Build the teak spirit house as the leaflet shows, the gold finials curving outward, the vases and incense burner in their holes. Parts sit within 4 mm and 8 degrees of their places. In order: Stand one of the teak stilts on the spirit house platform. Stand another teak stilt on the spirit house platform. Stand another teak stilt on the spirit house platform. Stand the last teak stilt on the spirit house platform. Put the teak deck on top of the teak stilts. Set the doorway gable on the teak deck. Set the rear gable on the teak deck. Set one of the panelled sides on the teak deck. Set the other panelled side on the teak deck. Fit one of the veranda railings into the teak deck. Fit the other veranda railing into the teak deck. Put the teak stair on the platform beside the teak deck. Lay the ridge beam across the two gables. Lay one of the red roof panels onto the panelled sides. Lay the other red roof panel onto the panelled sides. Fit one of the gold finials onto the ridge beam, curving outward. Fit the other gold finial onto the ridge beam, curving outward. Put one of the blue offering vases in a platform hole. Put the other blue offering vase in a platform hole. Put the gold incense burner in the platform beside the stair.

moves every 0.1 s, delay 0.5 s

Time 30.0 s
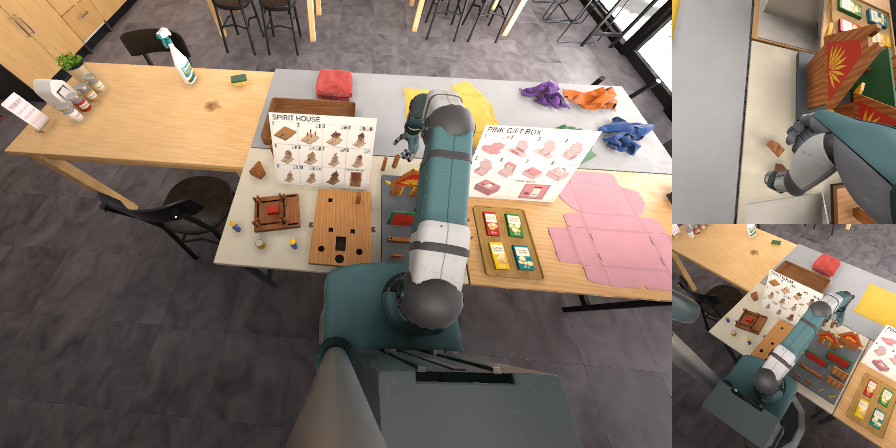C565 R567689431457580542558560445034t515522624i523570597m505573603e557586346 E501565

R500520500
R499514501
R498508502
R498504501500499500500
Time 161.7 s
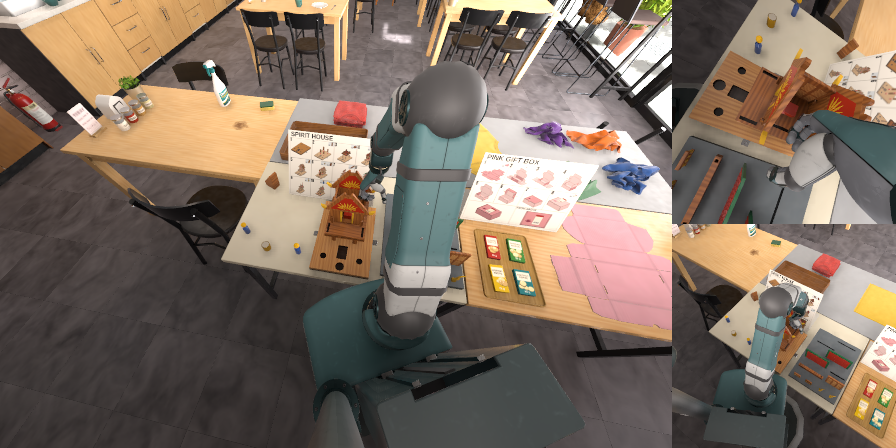C558 R543663375551580468433560544030t516529624i522573598m505575605e536541320 E483558

R541510477500518500500
R540510477500518500500
R539510477500519500500
R539510476500518500500
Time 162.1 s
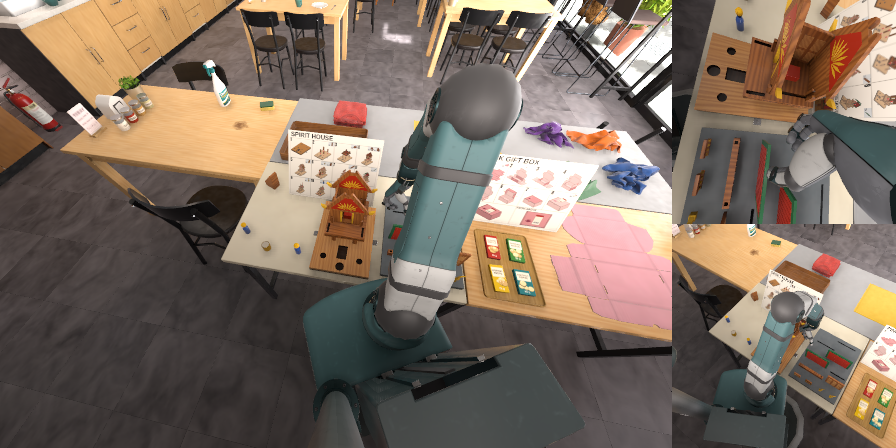C558 R563667366540580455448560560030t516529624i522573598m505575605e546541319 E483558

R539510475500518500500
R539510475500518500500
R539510476500518500500
R537509477500517500500
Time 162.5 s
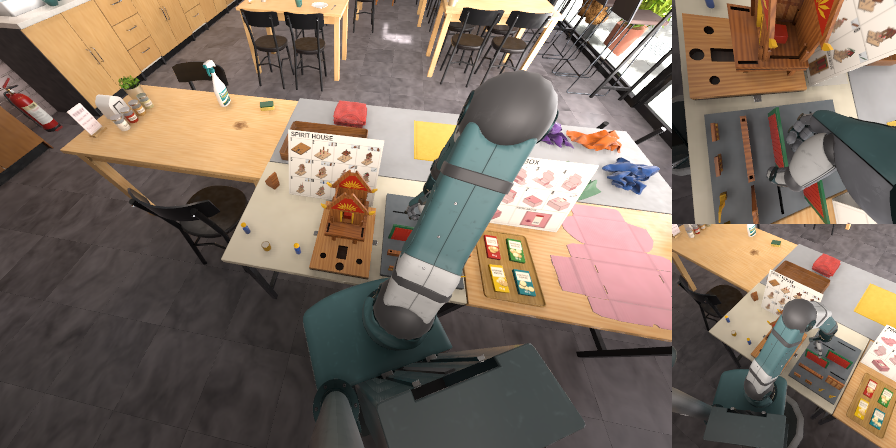C558 R580672355525580445467560573030t516529624i522573598m505575605e556543317 E483558

R533508480501515499500
R524506485501511499500
R516504490500507500500
R509502494
